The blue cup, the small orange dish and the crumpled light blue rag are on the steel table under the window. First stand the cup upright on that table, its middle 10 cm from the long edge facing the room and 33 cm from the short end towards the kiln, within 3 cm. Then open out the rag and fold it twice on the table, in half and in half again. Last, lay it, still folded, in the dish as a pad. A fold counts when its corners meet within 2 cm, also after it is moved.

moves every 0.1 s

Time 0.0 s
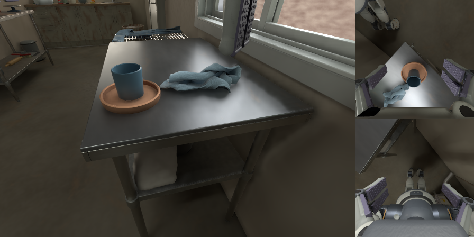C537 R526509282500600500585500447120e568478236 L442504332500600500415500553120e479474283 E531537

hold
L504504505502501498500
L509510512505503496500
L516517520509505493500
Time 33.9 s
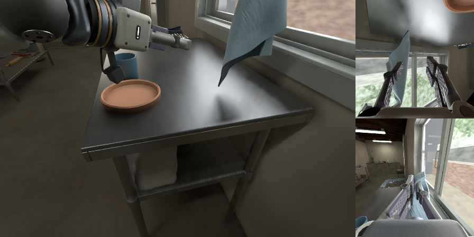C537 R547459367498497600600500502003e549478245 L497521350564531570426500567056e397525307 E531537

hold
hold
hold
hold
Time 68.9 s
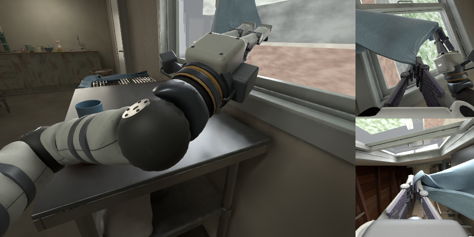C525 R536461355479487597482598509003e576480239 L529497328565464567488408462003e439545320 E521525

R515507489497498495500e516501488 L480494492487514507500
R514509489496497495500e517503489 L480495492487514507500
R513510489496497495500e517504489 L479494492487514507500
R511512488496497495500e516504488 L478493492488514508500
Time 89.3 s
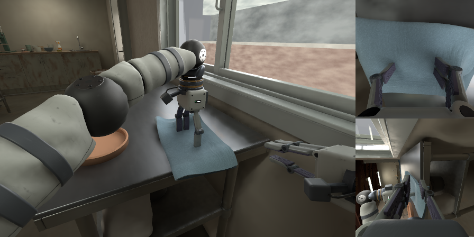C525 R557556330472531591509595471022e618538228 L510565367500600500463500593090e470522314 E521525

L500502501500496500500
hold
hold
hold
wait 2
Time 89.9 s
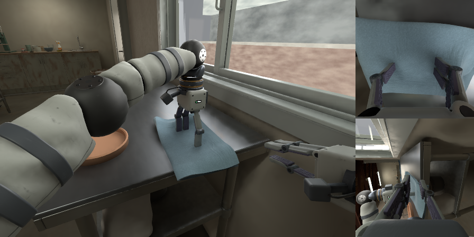C525 R557556330472531591509595471022e618538228 L510565367500600500461500592090e470522314 E521525

R497503500501500500540 L499490498500504500500
R493506500501500501540 L499479496501508500500
R491507500501500501540 L498476492504512499500
R491507499502500501540 L496481488506515499500
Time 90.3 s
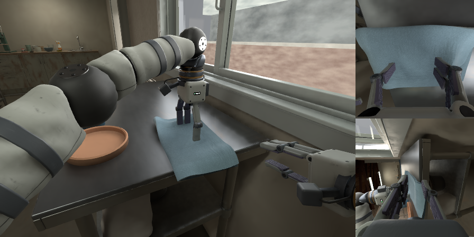C525 R554558330472529591509596472044e618540229 L509558364501600504473496596090e466518314 E521525

R490509500502499501539 L494486485508517498500
R490510500 L494489484509517497500
R491509500502499500500 L495490484510517497500
R491508499502500500500 L494490484509517497500
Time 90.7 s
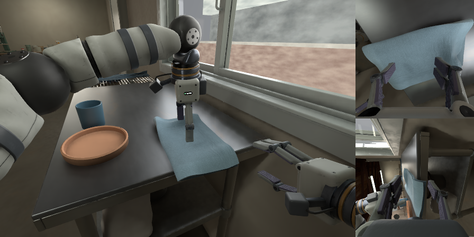C525 R550562330471526592508596475070e617544231 L507553358507598518496483598090e448514315 E521525

R491508499502500501500 L495491484509517497500
R490508500502500501500e497515505 L495492484509517497500
R491509500502500501500e496516505 L494492484509517497500
R491509500 L494492484510517497500
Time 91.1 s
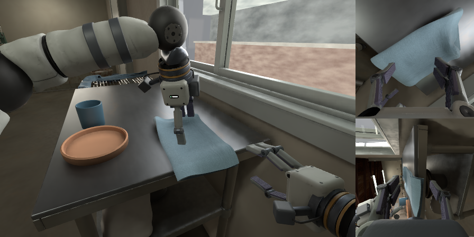C525 R546565330470524593507597478072e616550233 L504549351516594529518469593090e435512314 E521525

R491508499501499501500 L494494484510516496500
R492508500502499501500 L494496484510516496500
R493507500 L494498485509516496500
R493506500 L494499484509516495500
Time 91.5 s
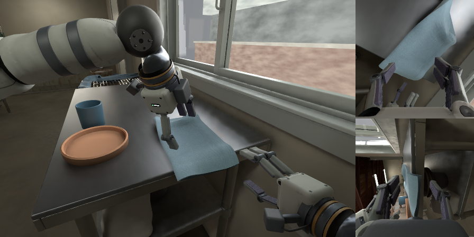C525 R543568330469521593506598480072e614554235 L502548345529588537536454581090e422514312 E521525

R495504500501500500500 L494501484509516494500
L494503484510516494500
L495505484510516494500
L495506483510515493500
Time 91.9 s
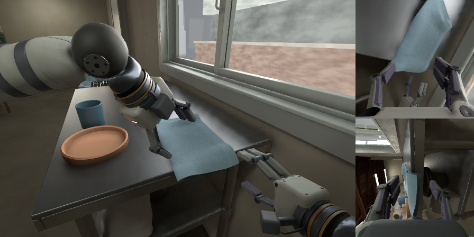C525 R542569330469521593506598480072e614555236 L500549338546579542548439563090e410520307 E521525

L494508484509515492500
L494509483509515492500
L494510484509515492500
L495510484510515492500
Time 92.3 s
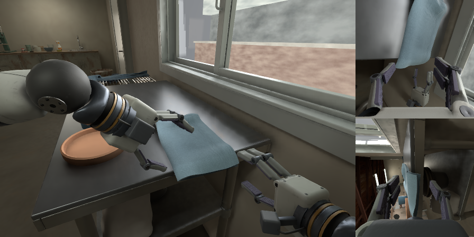C525 R542569330469521593506598480072e614555236 L497553331563566540551425543090e397528300 E521525

L495510484510515492500
L495510485509514493500
L496508488507511494500
L497506492505508495500
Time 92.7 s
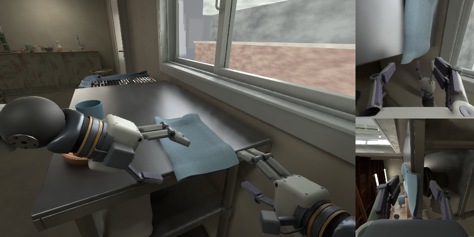C525 R542569330469521593507598480072e614555236 L495556326576555536549416524090e387535291 E521525

L499503496
L500501498500502499500
L500500500
hold
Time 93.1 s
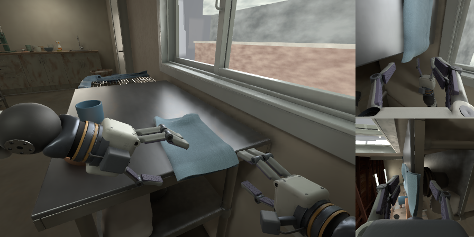C525 R542569330469521593506598480072e614555236 L495556325578553534548415521090e386536288 E521525

hold
R496501506 L503510502500500501472
R492502512 L506520505
R490502516 L509525507
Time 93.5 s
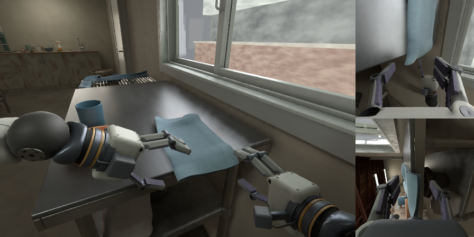C525 R540569333469521593506598480072e612556238 L497562326577553534549416521090e387536290 E521525

R490501515 L510522507
R492500513 L513514507
R493499512 L514506508
R495497512 L510501505
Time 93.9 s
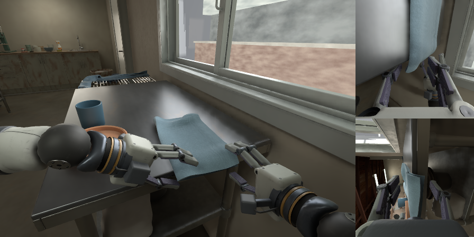C525 R537569339469521593506598480072e609556244 L502567329577554534549416521062e391537295 E521525

R495497511
R497497506
R499499502
hold
hold
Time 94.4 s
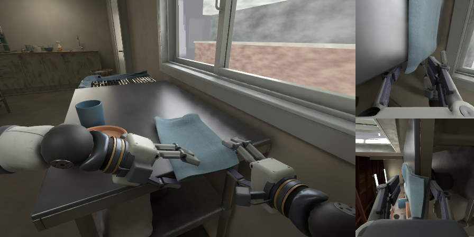C525 R536568342469521593507598480072e607555247 L502567329577554534549416521062e392537296 E521525

R500502500507500503460 L502500501500500499460
R500503500513500505460 L505500502500501499460
R500504500512500504460 L505500502500501500460
R500502500508500502500
